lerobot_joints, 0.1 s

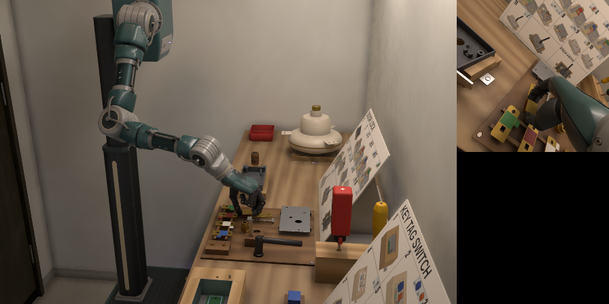R joints -7 32 20 81 55 -54 -38, 449 -456 17, 4 0 -100, 99 14 4, 25, tips 15 29 124, 24 67 125, 6 69 125, -10 40 59, -21 39 53. Torso joints 891. Base. Camera 611 -1783 693, -15 93 -35, 99 15 -2
{"j1.pos": -6.7, "j2.pos": 32.4, "j3.pos": 20.4, "j4.pos": 81.4, "j5.pos": 55.3, "j6.pos": -53.5, "j7.pos": -37.7, "grip.pos": 26, "thumb_x.pos": 14.7, "thumb_y.pos": 28.5, "thumb_z.pos": 124.2, "index_x.pos": 23.8, "index_y.pos": 67.4, "index_z.pos": 125.3, "middle_x.pos": 6.3, "middle_y.pos": 69.1, "middle_z.pos": 124.9, "ring_x.pos": -9.5, "ring_y.pos": 40.0, "ring_z.pos": 59.0, "little_x.pos": -20.9, "little_y.pos": 39.4, "little_z.pos": 53.4, "t1.pos": 890.9, "forward.pos": 0.0, "left.pos": 0.0, "turn_left.pos": 0.0}

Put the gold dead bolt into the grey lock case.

{"j1.pos": -7.7, "j2.pos": 32.6, "j3.pos": 20.9, "j4.pos": 84.3, "j5.pos": 54.5, "j6.pos": -54.7, "j7.pos": -35.6, "grip.pos": 10, "thumb_x.pos": 16.7, "thumb_y.pos": 47.9, "thumb_z.pos": 118.0, "index_x.pos": 22.4, "index_y.pos": 56.5, "index_z.pos": 122.1, "middle_x.pos": 5.9, "middle_y.pos": 60.0, "middle_z.pos": 121.8, "ring_x.pos": -9.6, "ring_y.pos": 41.1, "ring_z.pos": 56.8, "little_x.pos": -20.6, "little_y.pos": 39.4, "little_z.pos": 52.3, "t1.pos": 891.0, "forward.pos": 0.0, "left.pos": -0.1, "turn_left.pos": 0.0}
